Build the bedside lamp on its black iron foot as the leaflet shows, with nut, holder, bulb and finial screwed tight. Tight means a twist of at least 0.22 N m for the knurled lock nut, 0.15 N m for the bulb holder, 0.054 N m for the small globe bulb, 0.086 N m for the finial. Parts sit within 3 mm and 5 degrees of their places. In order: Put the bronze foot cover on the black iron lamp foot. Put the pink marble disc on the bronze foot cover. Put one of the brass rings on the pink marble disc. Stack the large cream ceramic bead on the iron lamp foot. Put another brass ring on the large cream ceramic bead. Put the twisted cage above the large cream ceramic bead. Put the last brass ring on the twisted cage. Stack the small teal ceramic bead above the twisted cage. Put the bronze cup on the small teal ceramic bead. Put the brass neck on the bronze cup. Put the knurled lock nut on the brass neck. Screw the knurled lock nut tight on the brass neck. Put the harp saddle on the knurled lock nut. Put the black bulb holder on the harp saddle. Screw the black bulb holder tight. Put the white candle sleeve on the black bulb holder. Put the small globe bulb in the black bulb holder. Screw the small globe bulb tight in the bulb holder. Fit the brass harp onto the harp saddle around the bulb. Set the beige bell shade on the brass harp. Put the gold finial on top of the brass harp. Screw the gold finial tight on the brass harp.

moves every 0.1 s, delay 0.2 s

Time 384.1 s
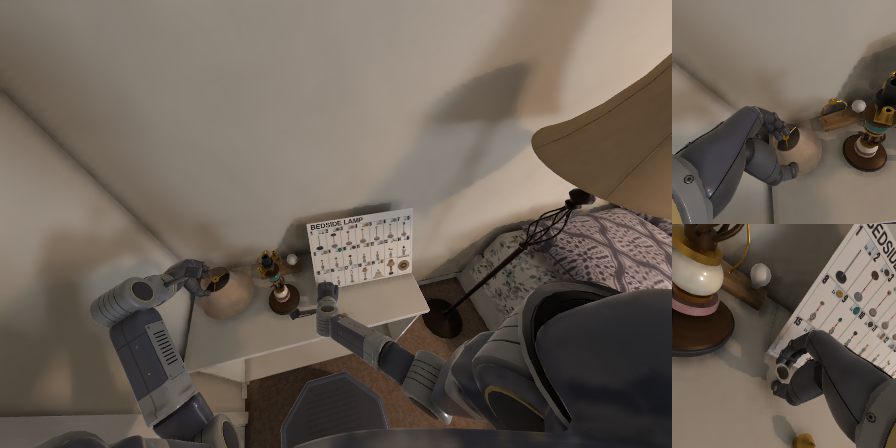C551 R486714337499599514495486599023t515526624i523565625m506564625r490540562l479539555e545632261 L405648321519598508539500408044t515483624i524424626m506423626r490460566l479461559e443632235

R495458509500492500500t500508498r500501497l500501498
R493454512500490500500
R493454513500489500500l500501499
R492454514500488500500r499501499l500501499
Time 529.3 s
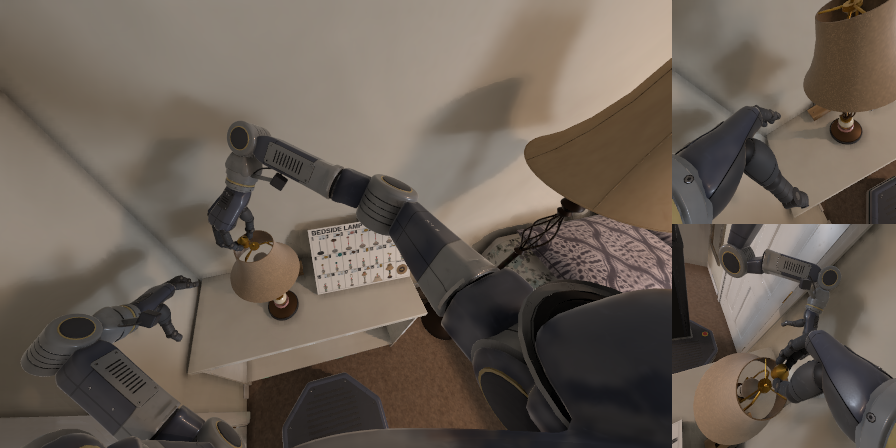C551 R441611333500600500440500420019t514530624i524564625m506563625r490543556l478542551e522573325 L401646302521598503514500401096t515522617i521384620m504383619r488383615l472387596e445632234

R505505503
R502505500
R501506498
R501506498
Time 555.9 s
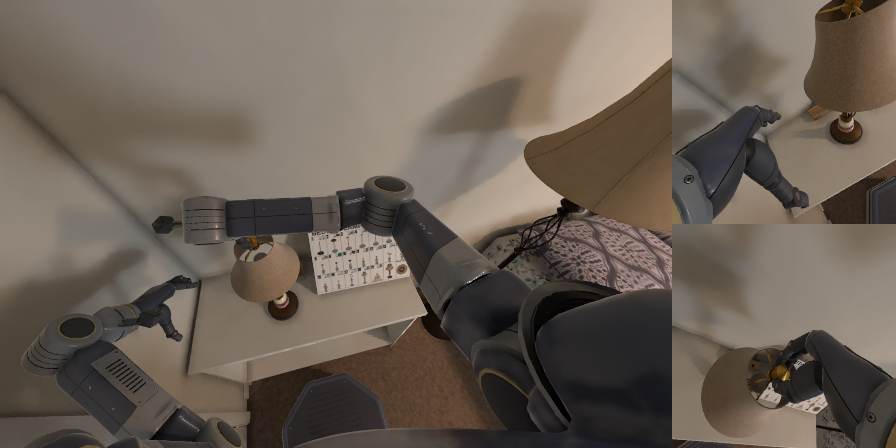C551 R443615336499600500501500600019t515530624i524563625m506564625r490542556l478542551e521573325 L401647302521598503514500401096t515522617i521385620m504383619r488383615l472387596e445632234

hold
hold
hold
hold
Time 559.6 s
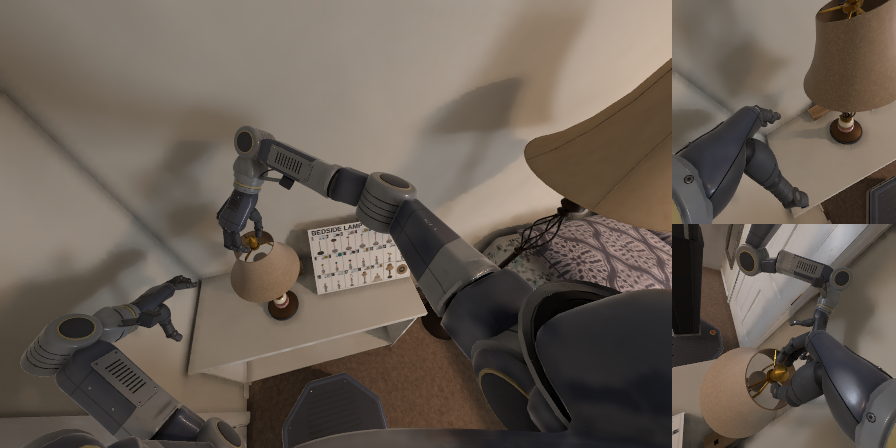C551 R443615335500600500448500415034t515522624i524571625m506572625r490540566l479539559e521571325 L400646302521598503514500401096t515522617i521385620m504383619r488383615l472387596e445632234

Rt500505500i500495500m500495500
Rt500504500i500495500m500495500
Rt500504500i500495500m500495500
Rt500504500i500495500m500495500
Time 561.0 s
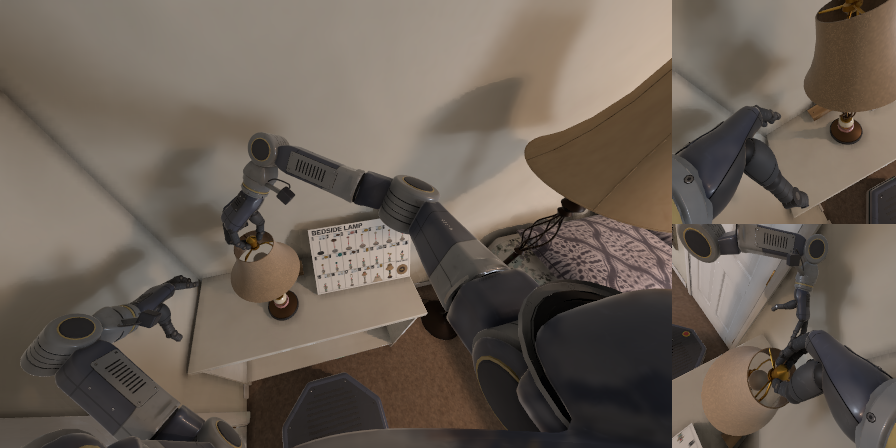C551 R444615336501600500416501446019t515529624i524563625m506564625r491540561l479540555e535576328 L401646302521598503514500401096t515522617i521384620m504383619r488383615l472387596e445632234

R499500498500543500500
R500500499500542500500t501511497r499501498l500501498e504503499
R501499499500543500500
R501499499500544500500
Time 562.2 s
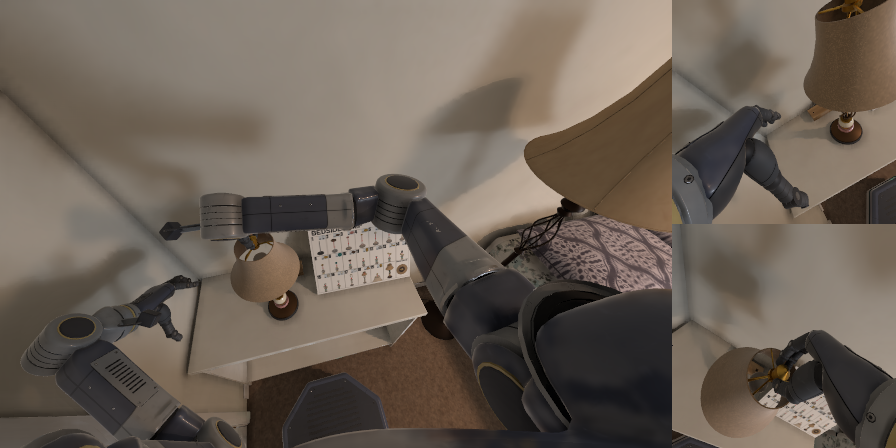C551 R443615336499600500484500599019t515529624i524563625m506564625r490543556l478542551e525573326 L400646302521598503514500401096t515522617i521384620m504383619r488383615l472387596e445632234

R503499499500502499500
hold
hold
Rt501508498i500496499m500496499
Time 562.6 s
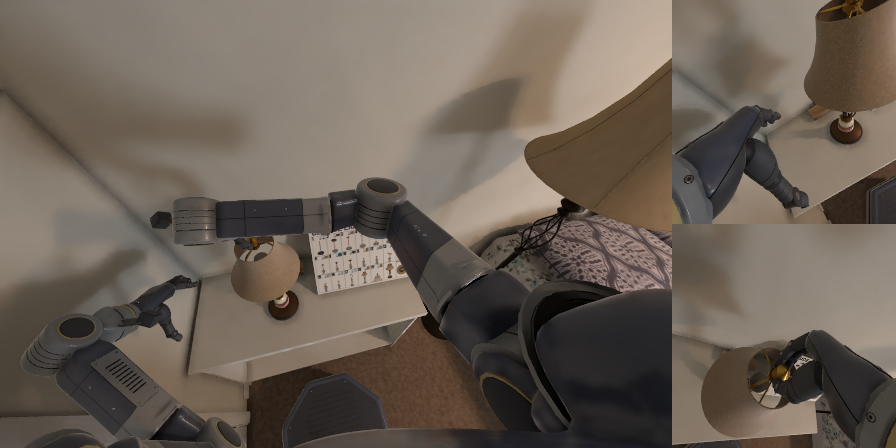C551 R443615336500600500508500600019t515529624i524563625m506564625r490543556l478542551e518573324 L401646302521598503514500401096t515522617i521384620m504383619r488383615l472387596e445632234

Rt500503500i500499500m500499500
Rt500499500i500501500m500501500
R502499499500497500500t500498500i500502500m500502500
R502500499500482500500t500497500i500503500m500503500
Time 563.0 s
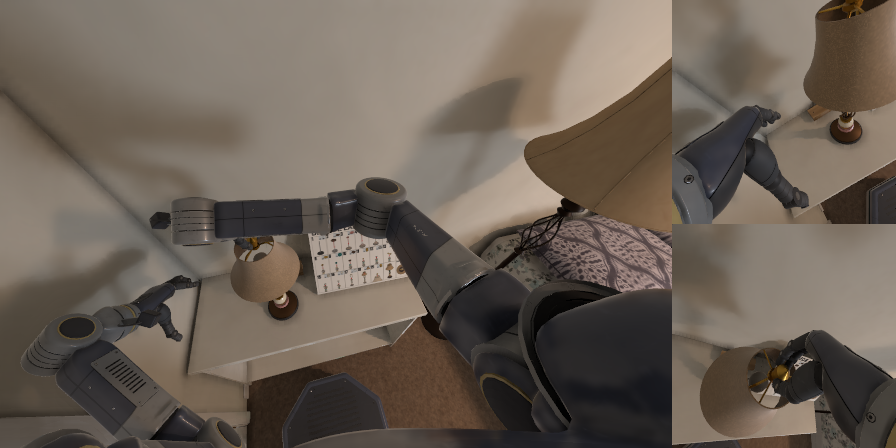C551 R443615336500600500508500600020t515529624i524563625m506564625r490543556l478542551e517573323 L400646302521598503514500401096t515522617i521384620m504383619r488383615l472387596e445632234

R502500500500465501500t500496500i500504500m500504500e533499512
R502499500500458501500t500496500i500505500m500505500r500498504l501498503
R502499499499457500500t500497500i500504500l500499503
R501500498499456500500t500498500r500498507l500499504e537501506
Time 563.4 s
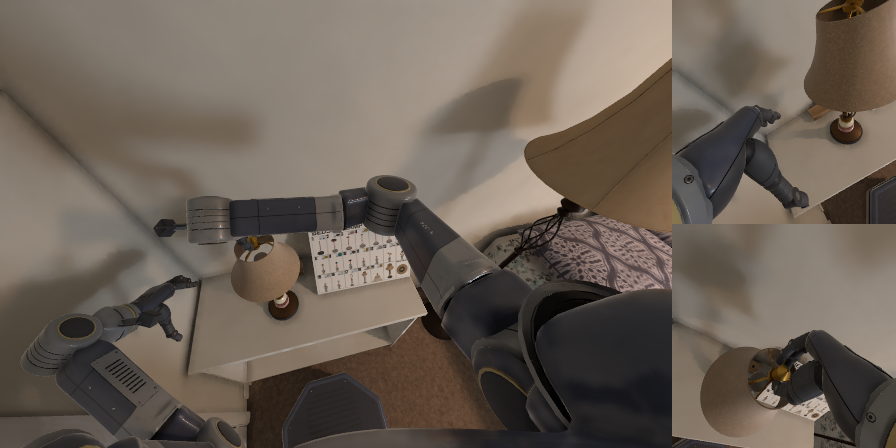C551 R443615336500600500481500598026t515526624i524567625m506568625r490543556l478542551e525573326 L401646303521598503514500401096t515522617i521384620m504383619r488383615l472387596e445632234

R500499498500456501500r500500504l500499502
R500499498500457501500i500501500r500500503l501497504
R501499498499457501500r500500502l501498503
R501499499499457501500r500500502l501499503
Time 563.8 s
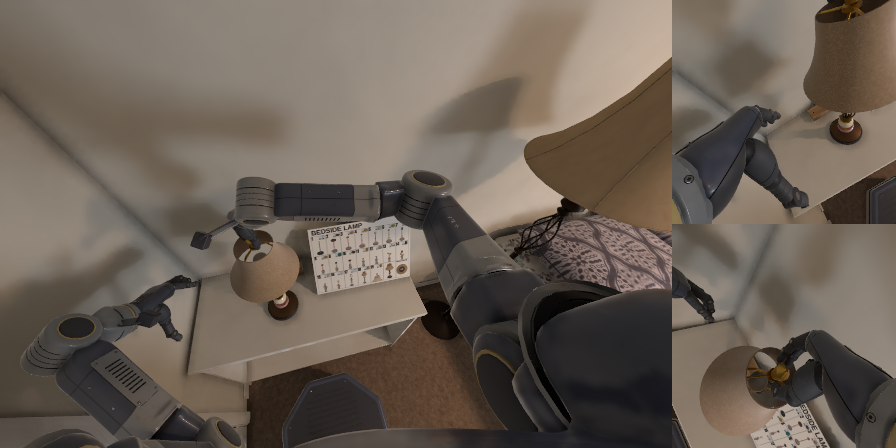C551 R443615336501600500430501572033t515523624i524570625m506571625r490541561l478541555e540573329 L400646302521598503514500401096t515522617i521384619m504383619r488383615l472387596e445632234

R501499499499458501500r500500502e501504499 Li500498498
R501499499499458501500r500500502
R500499499500457501500l500501501
R500500498500457500500r500499501
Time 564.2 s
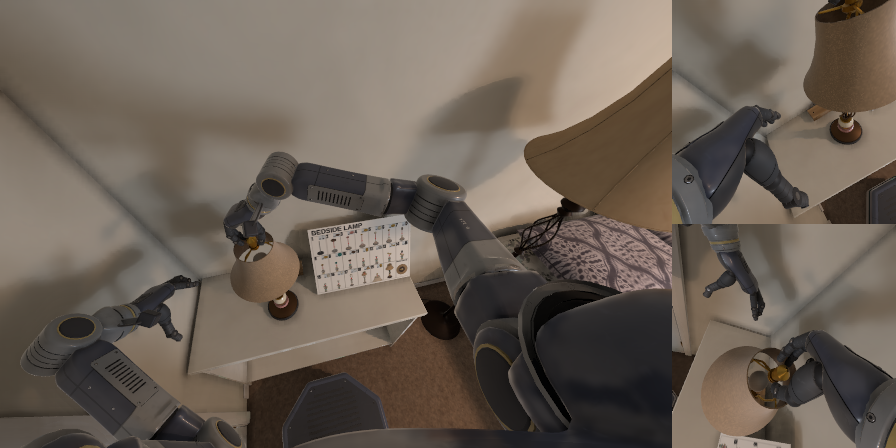C551 R443615336501600500400501507034t515523624i524571625m506571625r490541564l479538558e545576329 L400646302521598503514500401096t515522617i521384619m504383619r488383615l472387596e445632234

R500500498500457500500
R501499499500456501500e459487496
R501499499500458501500
R501498498500473500500
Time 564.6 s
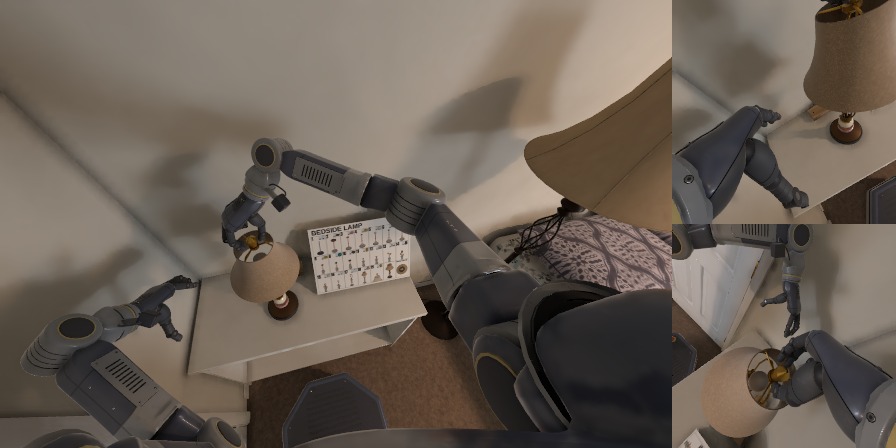C551 R443615335501600500412500452034t515523624i524571625m506571625r490540566l479539559e534576327 L400646302521598503514500401096t515522617i521385620m504383619r488383615l472387596e445632234

R501499498501490500500
hold
hold
hold
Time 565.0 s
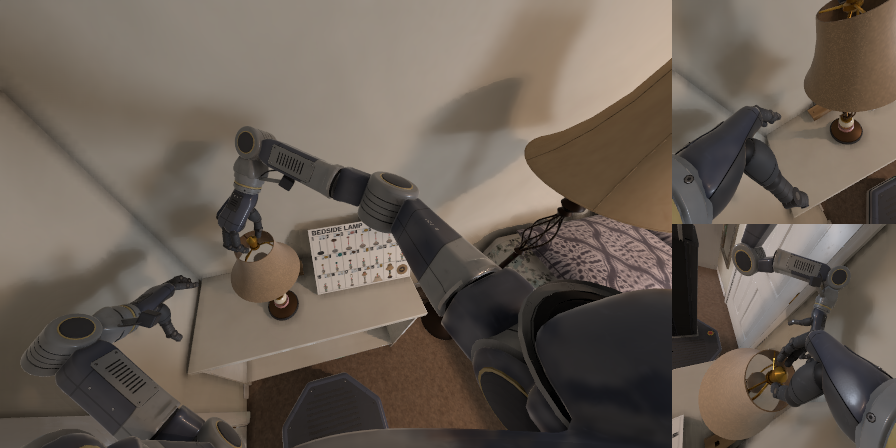C551 R443615335500600500445500416034t515523624i524571625m506571625r490540566l479539559e522572325 L401646302521598503514500401096t515522617i521385620m504383619r488383615l472387596e445632234

hold
R501499500t500505500i500496500m500495500
R502499501
Ri500495500m500495500
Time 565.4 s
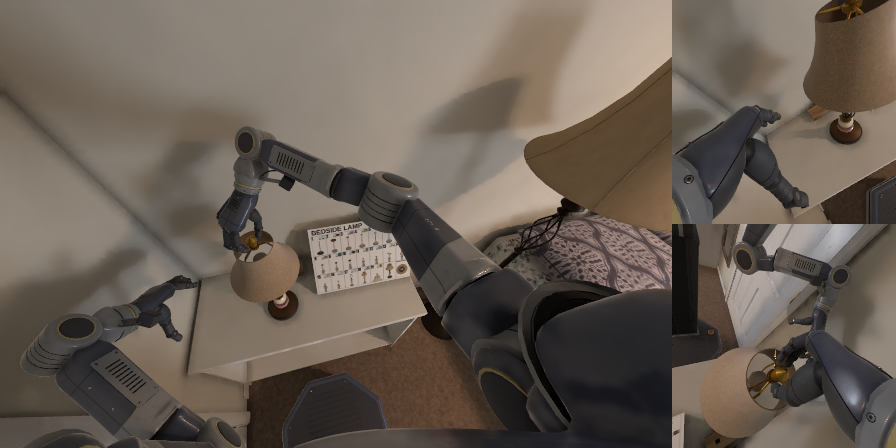C551 R443615335500600500445500416034t515523624i524571625m506571625r490540566l479539559e522572325 L400646302521598503514500401096t515522617i521385620m504383619r488383615l472387596e445632234

Rt500504500i500495500m500495500
Rt500504500i500495500m500495500
Rt500504500i500495500m500495500
Rt500501500i499499500m500499500
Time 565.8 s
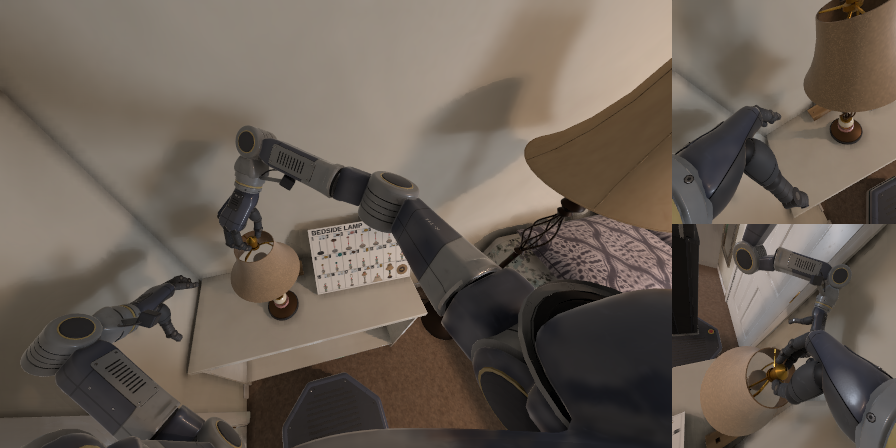C551 R443615336500600500445500416024t515527624i524567625m506566625r490540566l479539559e522571325 L401646302521598503514500401096t515522617i521385620m504383619r488383615l472387596e445632234

Rt501506498i499498499m500498498r500500499
R502500499t501511497i499496499m500496498r500500497l500500497
R502500499500503500500t501512496i499495498
R501500498500519500500t501511497i499494498m500495498r500500497
R501500498500535500500t501511497m500494498r500500497l501501498e538513507
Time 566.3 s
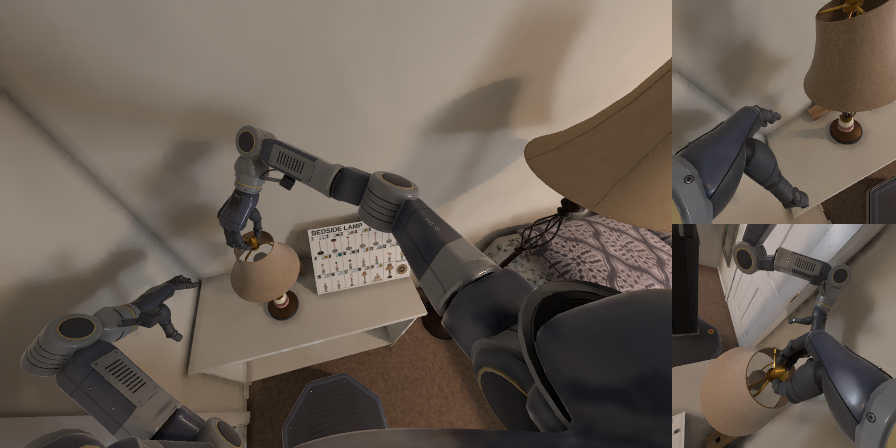C551 R443615336500600500445500416020t515529624i524565625m506563625r490540565l479539559e522571325 L400646302521598503514500401096t515522617i521385620m504383619r488383615l472387596e445632234

R502500498500542500500r500500497l501501498
R502500498500544500500r500500497l501501498e538506504
R501499498500544501500r500500497l500500498
R500499498500544501500
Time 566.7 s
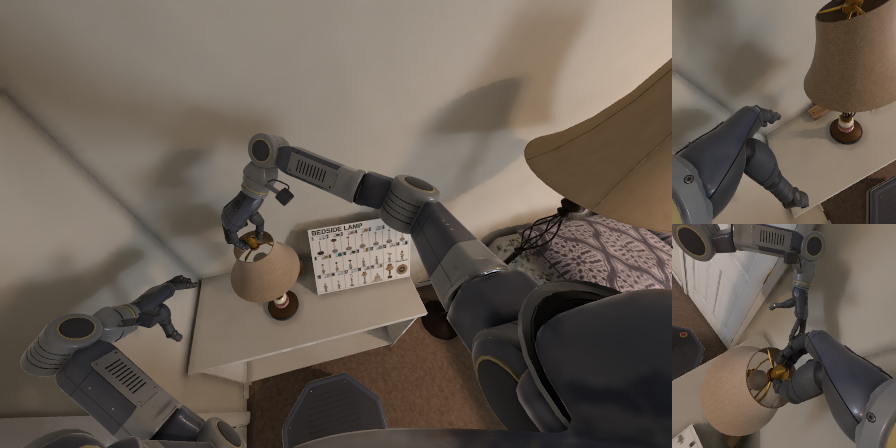C551 R443615336501600500419501441019t514529624i524564625m506563625r490540562l479540556e535576328 L401646302521598503514500401096t515522617i521385620m504383619r488383615l472387596e445632234

R499500498500543500500r500501498l500500498e512501500
R500500498500542500500
R500500499500543500500
R501500499500544500500t503511497r499501499l500501499
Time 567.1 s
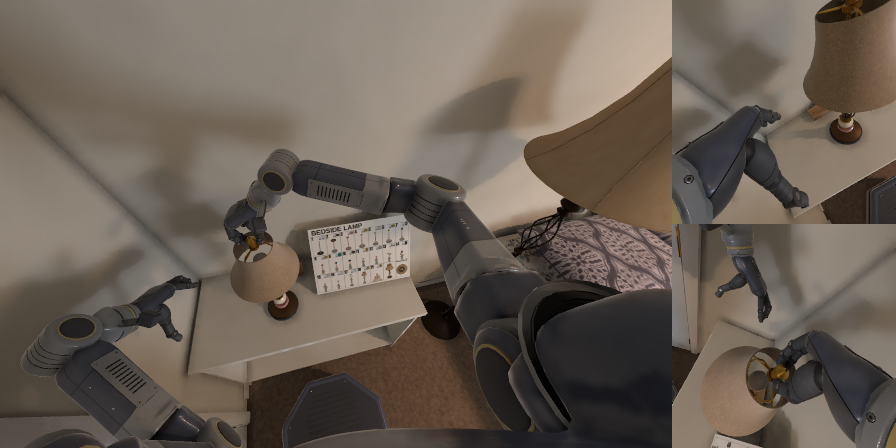C551 R443615336500600500400500503019t514529624i524564625m506563625r491540559l479540553e545576329 L400646302521598503514500401096t515522617i521385620m504383619r488383615l472387596e445632234

R501500499500544500500
R500500499500544500500
R500500499500544499500r500501499l500501499
R501500499500545499500e460492494
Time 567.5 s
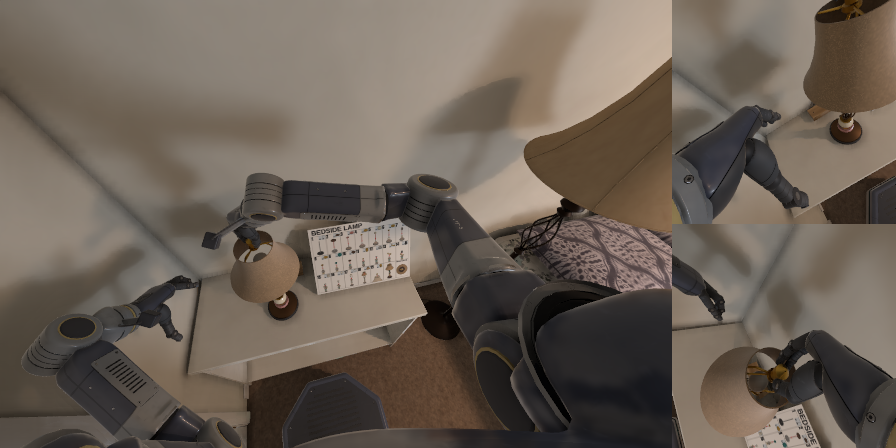C551 R443616336500600500428500569019t515529624i524564625m506563625r490541557l479541552e540575329 L400647302521598503514500401096t515522617i521385620m504383619r488383615l472387596e445632234

R502500499500545499500
R502500499500543499500e460495488
R502499498500528499500
hold
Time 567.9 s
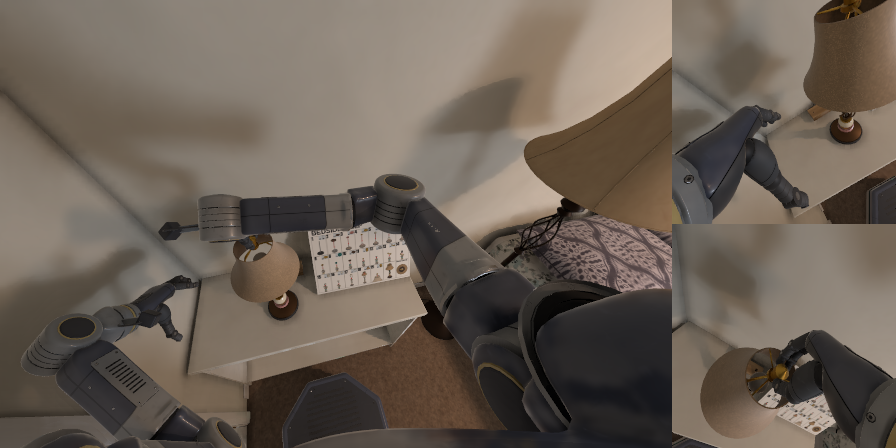C551 R443615336499600500478500598019t515529624i524564625m506563625r490542556l478542551e524574326 L400646302521598503514500401096t515522617i521385620m504383619r488383615l472387596e445632234

hold
hold
Li501497497
Li501497497
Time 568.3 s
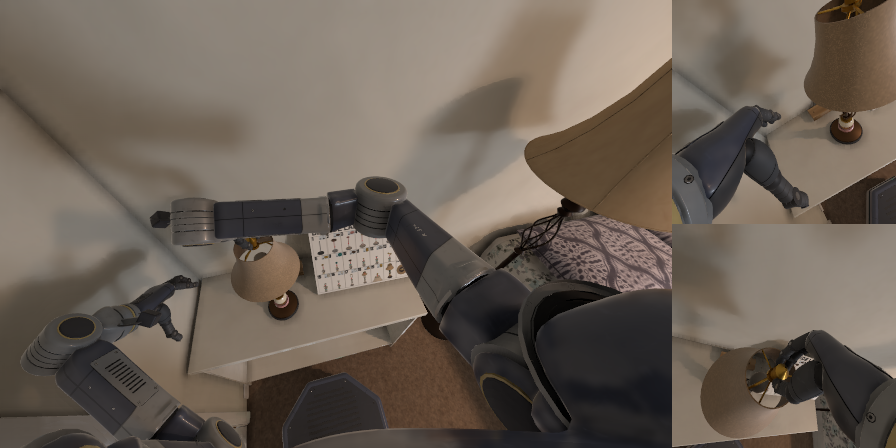C551 R443615336500600500511500599019t515529624i524564625m506563625r490542556l478542551e518573324 L401646302521598503514500401096t515522617i521385620m504383619r488383615l472387596e445632234

Li501497497
Li500496497
R501498498 Li500496497
Li500496497
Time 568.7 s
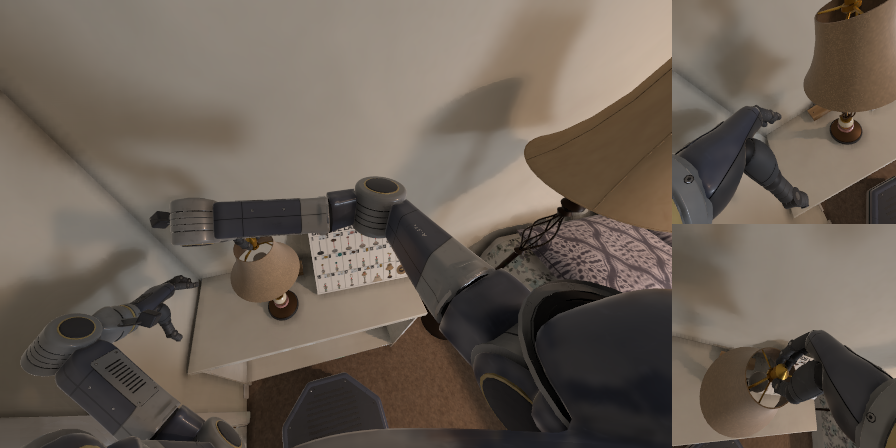C551 R443615336500600500511500599019t515529624i524564625m506563625r490542556l478542551e517573323 L400646302521598503514500401096t515522617i521385620m504383619r488383615l472387596e445632234

Li500496497
Li500496497
Rt500506499i500497500m500497499 Li500496497
Rt500501500i500499500m500499500 Li500496497
Rt500499500i500501500m500501500 Li500496497
Rt500498500i500503500m500503500 Li500496497
R501500499500492500500t500497500i500504500m500504500 Li501496497
R501500499500475500500t500495500i500505500m500507500r500499502l500499501 Li501497497
R502500500500462500500m500507500r500500504l500498503e535500512 Li501497497
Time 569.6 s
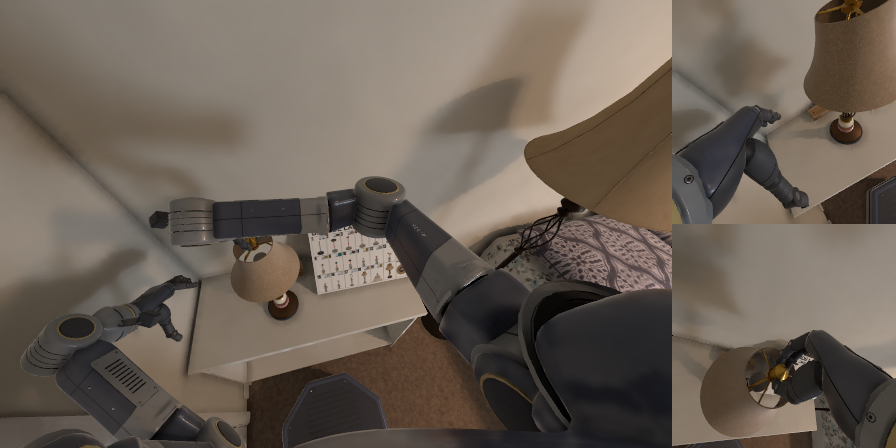C551 R443615336500600500511500599023t515527624i524566625m506564626r490542556l478542551e517572323 L400646302521598503514500401096t515522617i521385620m504383619r488383615l472387596e445632234

R503499500500457500500r500499503l501498506 Li500497497
R502499499499457500500m500502500r500499506l500499503e541500509 Li500496497
R501500498499457501500m500499500 Li500496497
R501499499500456501500r500499504l500500502 Li500496497
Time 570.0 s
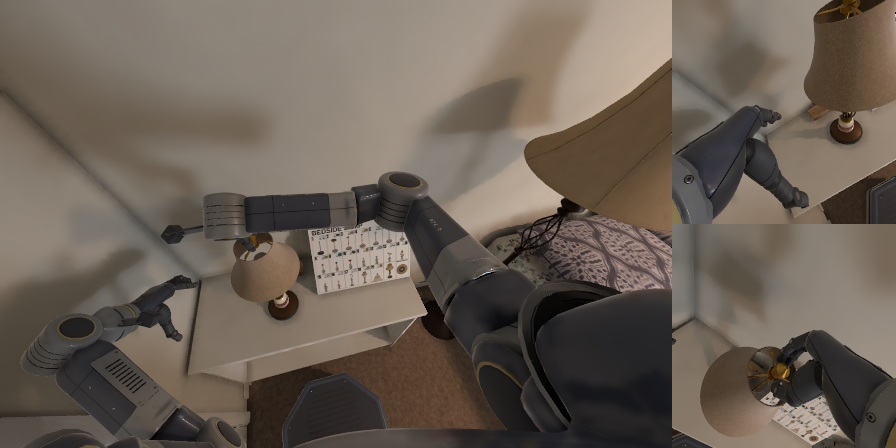C551 R443615336501600500462500592033t515523624i524571625m506572626r490542559l478540554e530573328 L401646302521598503514500401096t515522617i521386620m504383619r488383615l472387596e445632234

R501499499500456501500r500500502 Li500496497
R501499499499457500500r500500502e517503500 Li500496497
R501500499499458500500l500500502 Li500496497
R500499500500459501500
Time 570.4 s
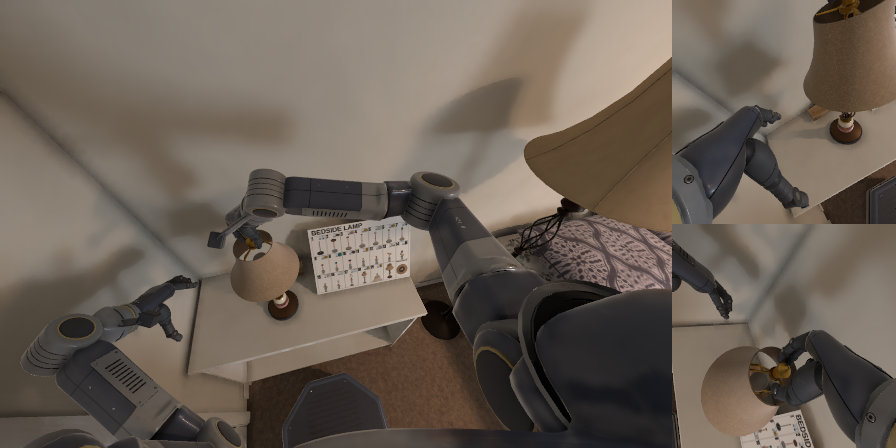C551 R443615335501600500417500556033t515522624i524571625m506571626r490540564l478540556e544575329 L400646302521598503514500401096t515522617i521385620m504383619r488383615l472387596e445632234

R500499499499458501500
R501499499499457501500l501499501
R501500498500456501500e472498498
R501500498500456500500
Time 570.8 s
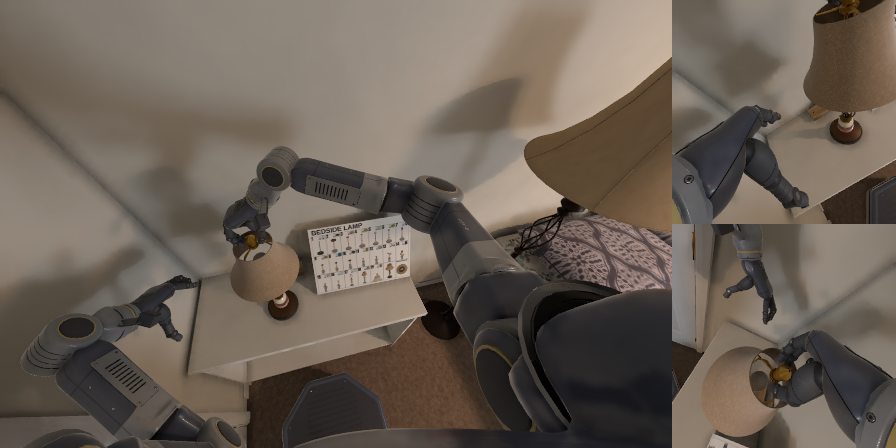C551 R443615335501600500400501496033t515522624i524571625m506571625r490540566l478540559e543577328 L400646302521598503514500401096t515522617i521385620m504383619r488383615l472387596e445632234

R501499499500456500500
R501499498500463501500
R501499498501481501500
R501499499501495500500
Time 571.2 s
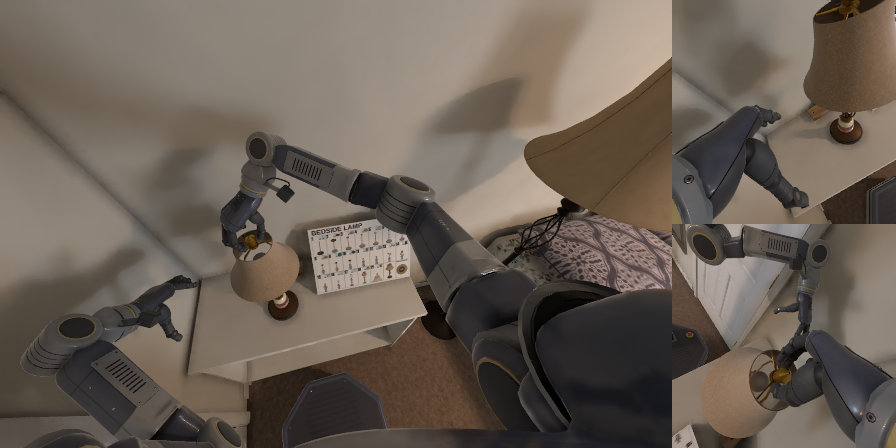C551 R443615335500600499430500429033t515522624i524571625m506571625r490540566l479539559e528574327 L400646302521598503514500401096t515522617i521385620m504383619r488383615l472387596e445632234

hold
hold
hold
hold
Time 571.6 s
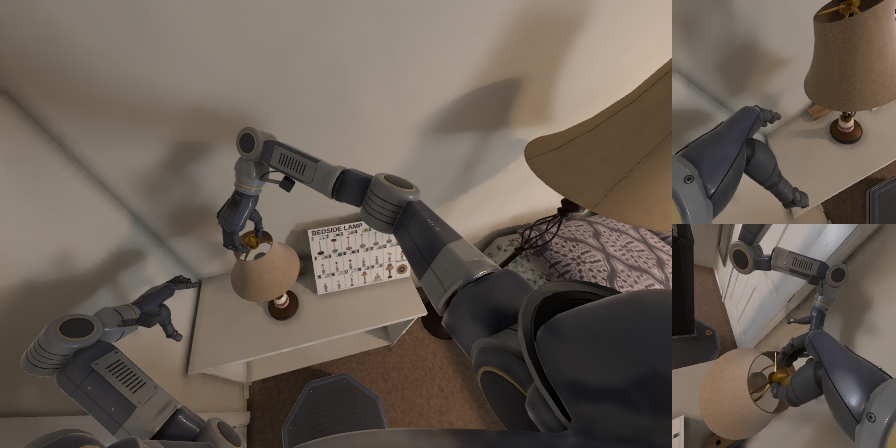C551 R443615335500600500443499418033t515522624i524571625m506571625r490540566l479539559e523572326 L401646302521598503514500401096t515522617i521385620m504383619r488383615l472387596e445632234

R501500500
hold
R502500499
hold
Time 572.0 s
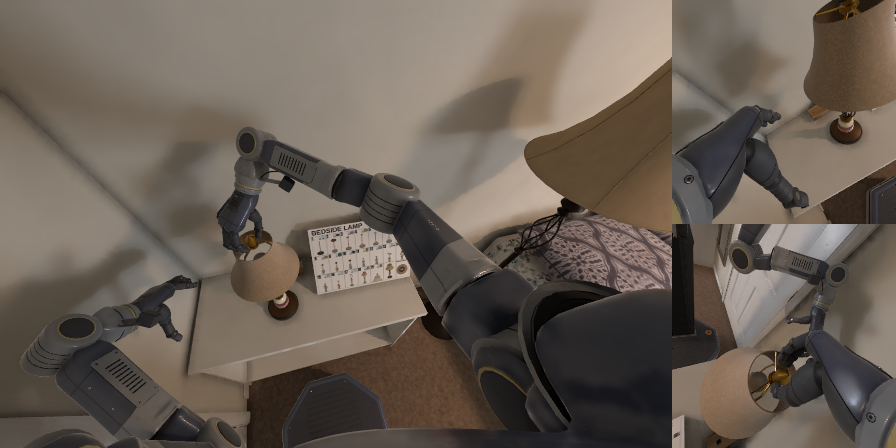C551 R443615335500600500443500418033t515522624i524571625m506571625r490540566l479539559e523572325 L400646302521598503514500401096t515522617i521385620m504383619r488383615l472387596e445632234

hold
R500499501t500502500i500497500m500497500
R498499503t500505500i500495500m500495500
Ri500495500m500495500
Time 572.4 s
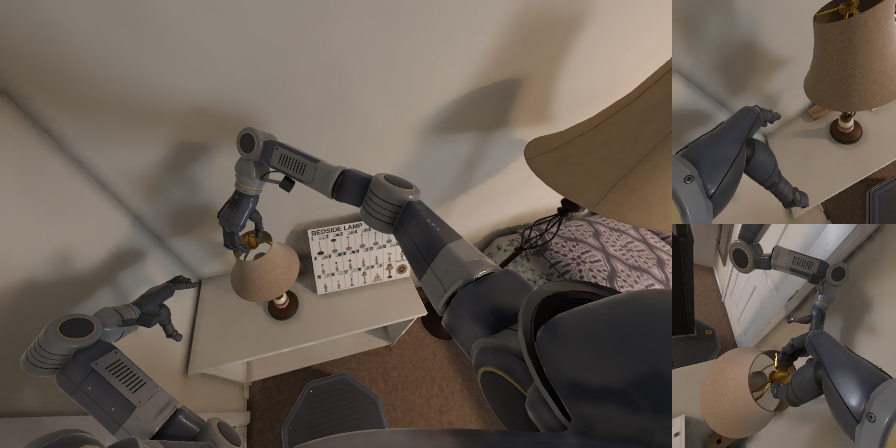C551 R443615335500600500443500418033t515522624i524571625m506571625r490540566l479539559e523573325 L400646302521598503514500401096t515522617i521385620m504383619r488383615l472387596e445632234

Rt500504500i500494500m500494500
Rt500499500i500494500m500495500
Rt500499500i500494500m500494500
Ri500494500m500494500
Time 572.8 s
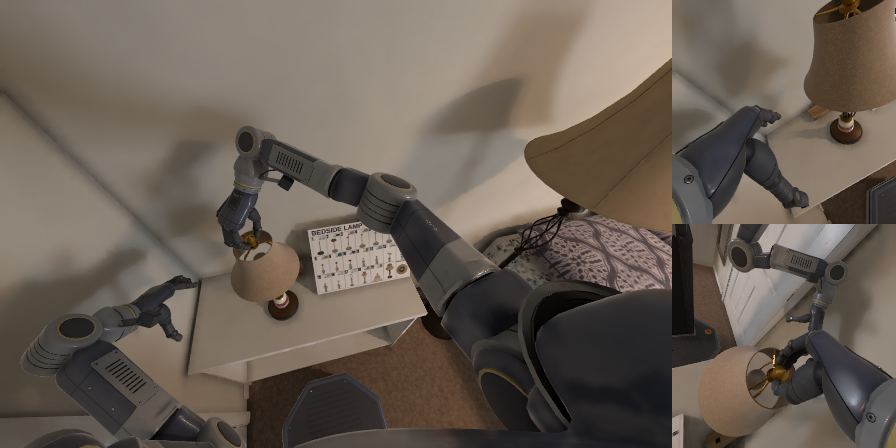C551 R442615336500600500443500418023t515527624i524564626m506564626r490540566l479539559e521572325 L401646302521598503514500401096t515522617i521385620m504383619r488383615l472387596e445632234

R501500499i499500500m500494500
Rt501505499i499498499m500499499
R502500499500503500500t501511498i499497498m500499498r500500498l500500498
R502500499500518500500i499495499m500498498r500500497e522505506
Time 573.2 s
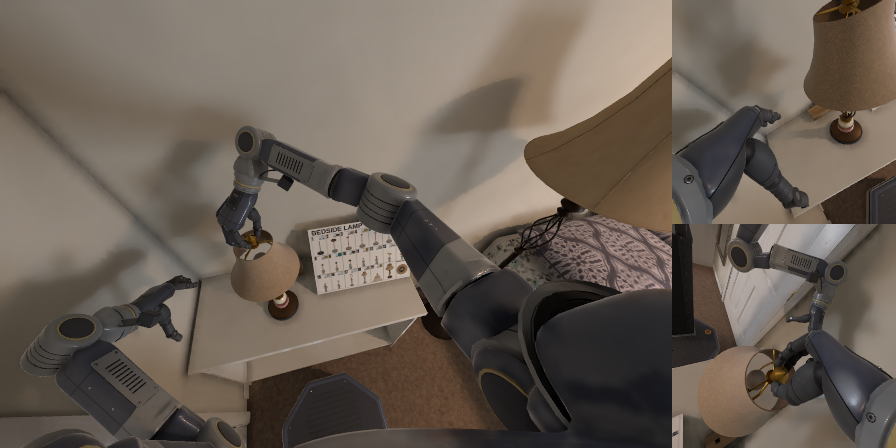C551 R442615336500600500443500418021t515524625i524561626m506559626r490540566l479539559e521572325 L400646302521598503514500401096t515522617i521385620m504383619r488383615l472387596e445632234

R503500499500535500500l501500497
R504500497500543500500t501509498i499494499m500495498r500500497
R504499497500544500500t501510498i499494498m500494498r500500497l501501497e539507504
R503500497500543500500t502511497i499493497e533500503
